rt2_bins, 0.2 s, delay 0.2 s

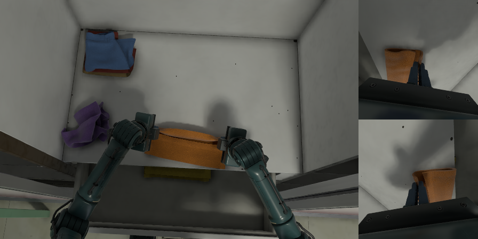R 475 -130 831, 34 17 -92, -94 13 -33, 4. L 501 96 834, 29 -27 -92, 94 -13 33, 4. Base. Camera 237 15 1916, 27 0 -96, 5 -100 1

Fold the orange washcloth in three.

0 122 129 126 129 115 129 251 121 129 126 124 116 126 249 128 128 128
